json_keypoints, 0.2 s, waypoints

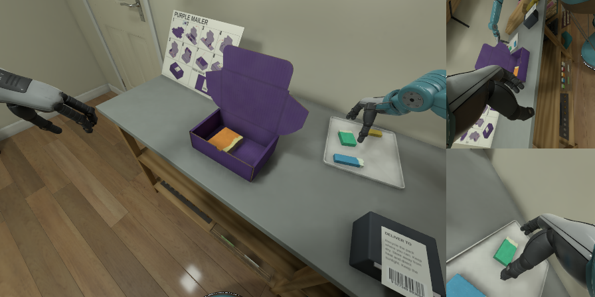R 634 -441 871, 0 0 -100, 98 -19 0, 96, tips 15 -10 123, 22 105 125, 4 105 126. L 476 329 1010, 23 3 -97, -14 99 0, 50, tips 15 -15 124, 21 -79 126, 4 -80 125. Base. Head 0 49. Camera 182 0 1275, 66 0 -75, 0 -100 0
{"right": {"points": [634.0, -440.6, 990.5, 576.9, -430.0, 870.6, 690.7, -452.3, 870.5], "thumb": [14.8, -10.3, 123.3], "index": [21.7, 104.8, 124.6], "middle": [4.1, 104.5, 125.5]}, "left": {"points": [448.6, 325.3, 1126.5, 471.1, 363.8, 1009.8, 480.8, 294.6, 1009.7], "thumb": [15.3, -14.7, 124.2], "index": [21.2, -79.4, 125.5], "middle": [4.1, -79.7, 125.4]}, "base": [0.0, 0.0, 0.000], "head": [0.000, 0.849]}

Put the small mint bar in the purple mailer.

{"right": {"points": [635.0, -439.8, 983.0, 577.8, -429.6, 863.0, 691.8, -451.4, 863.0], "thumb": [14.8, -8.9, 123.7], "index": [21.6, 104.1, 124.6], "middle": [4.0, 103.6, 125.5]}, "left": {"points": [448.4, 325.5, 1126.3, 471.0, 363.9, 1009.6, 480.6, 295.0, 1009.5], "thumb": [15.3, -14.6, 124.2], "index": [21.2, -78.7, 125.5], "middle": [4.1, -79.9, 125.4]}, "base": [0.0, 0.2, 0.000]}
